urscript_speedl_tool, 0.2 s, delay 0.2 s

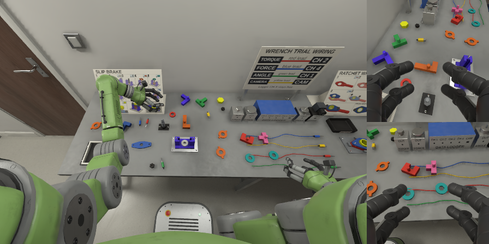R 473 621 194, 3 67 74, 100 0 -4, 55, tips 18 -36 146, 18 35 146, -18 35 146, -18 -36 146. L -129 610 522, 76 63 14, 18 0 -98, 39, tips 18 28 146, 18 -28 147, -18 -28 147, -18 28 147. Base. Head 2 57. Camera 860, 0 84 55, 100 0 0

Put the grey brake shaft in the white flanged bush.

speedl(in_tool([-0.097, -0.002, 0.086, 0.00, 0.00, 0.00]), a=5) # right
rq_move(143) # right
set_thumb([0.000, 0.000, 0.000]) # right
set_index([0.000, 0.000, 0.000]) # right
set_middle([0.000, 0.000, 0.000]) # right
set_ring([0.000, 0.000, 0.000]) # right
speedl(in_tool([-0.099, 0.002, 0.080, 0.00, 0.00, 0.00]), a=5) # left
rq_move(175) # left
set_thumb([0.000, 0.000, 0.000]) # left
set_index([0.000, 0.000, 0.000]) # left
set_middle([0.000, 0.000, 0.000]) # left
set_ring([0.000, 0.000, 0.000]) # left
set_base([0.000, 0.000, 0.00])
set_head([0.00, 0.00])
